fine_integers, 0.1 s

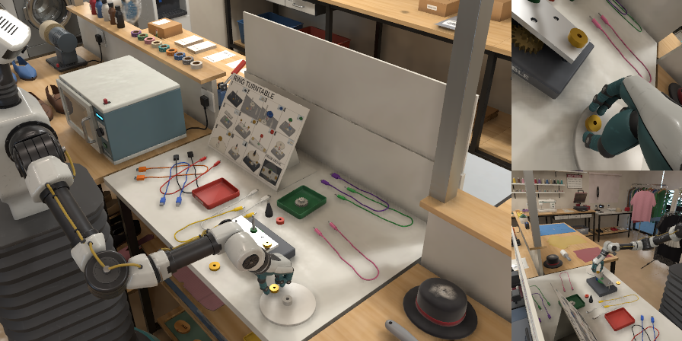R 457 -517 885, -1 1 -100, 98 18 0, 32, tips 15 23 124, 23 69 125, 7 71 126, -10 41 60, -22 40 53. Camera -87 -1423 1955, 41 73 -55, 86 -51 -5
45694,-51688,88548,-20115,-24034,-9,3187,1464,2300,12408,2348,6886,12515,680,7090,12552,-1005,4088,6000,-2155,3963,5337

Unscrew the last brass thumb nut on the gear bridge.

45714,-51672,90261,-20420,-23760,-19,3026,1499,2442,12413,2326,6912,12521,601,7043,12529,-1005,3988,6500,-2155,3863,5937
